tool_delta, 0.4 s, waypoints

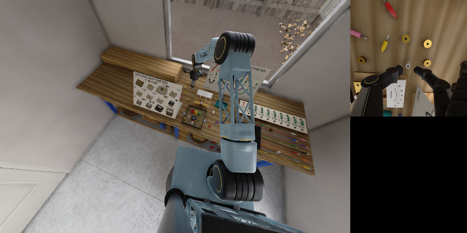R 179 837 835, 2 100 4, 33 -5 94, 26, tips 0 -26 176, 30 124 157, 0 24 178, -30 123 158. Base. Camera 1664, 0 87 49, 100 0 0

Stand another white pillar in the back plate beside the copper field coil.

R497499532500500501501t500500500i500500500m500500500r500501499 B500500500
